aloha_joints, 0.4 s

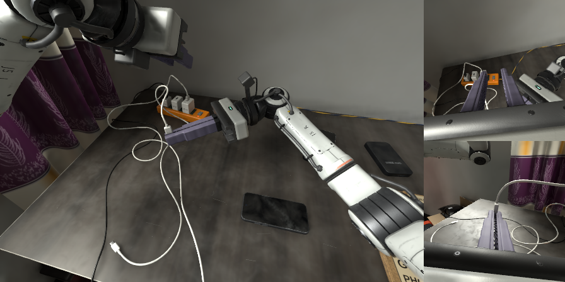R joints 56 7 -44 62 -65 79 -65, 476 130 123, -35 92 -19, 93 32 -16, 3. L joints 79 33 -48 121 -132 99 52, 548 109 276, 80 -19 -57, -23 -97 0, 30. Torso joints 213. Base. Head 5 44. Camera 152 7 435, 72 6 -69, 9 -100 0
[1.370, 0.577, -0.829, 2.118, -2.305, 1.736, 0.915, 0.24, 0.973, 0.117, -0.768, 1.075, -1.128, 1.386, -1.140, 0.02, 0.213, 0.000, 0.000, 0.000, 0.086, 0.768]

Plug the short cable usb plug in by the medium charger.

[1.381, 0.588, -0.811, 2.140, -2.279, 1.760, 0.922, 0.24, 0.972, 0.117, -0.768, 1.076, -1.128, 1.386, -1.140, 0.00, 0.213, 0.000, 0.000, -0.001, 0.087, 0.766]
